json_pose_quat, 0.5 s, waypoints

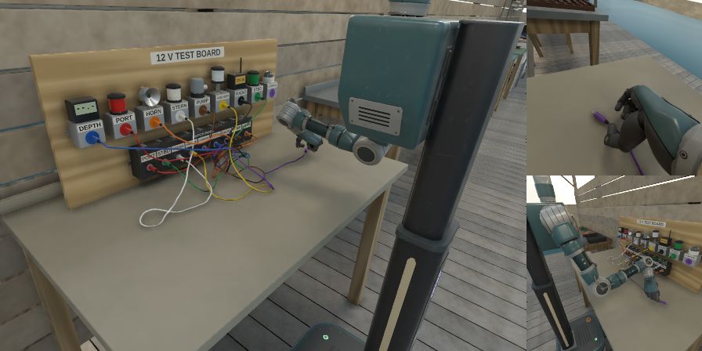R 474 -406 29, 30 -32 -90, -74 -68 -1, 15, tips 17 26 107, 17 68 108, 6 43 74, -10 40 66, -22 39 59. Base. Camera -195 711 557, 56 -69 -46, -76 -64 5
{"arm": {"position": [0.474, -0.406, 0.029], "rotation": [0.087, 0.891, -0.393, 0.209], "gripper": 0.015, "thumb": [0.017, 0.026, 0.107], "index": [0.017, 0.068, 0.108], "middle": [0.006, 0.043, 0.074], "ring": [-0.010, 0.040, 0.066], "little": [-0.022, 0.039, 0.059]}, "base": [0.000, 0.000, 0.000]}

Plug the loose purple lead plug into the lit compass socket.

{"arm": {"position": [0.491, -0.424, 0.002], "rotation": [0.110, 0.840, -0.494, 0.196], "gripper": 0.014, "middle": [0.007, 0.043, 0.075], "little": [-0.021, 0.039, 0.060]}}
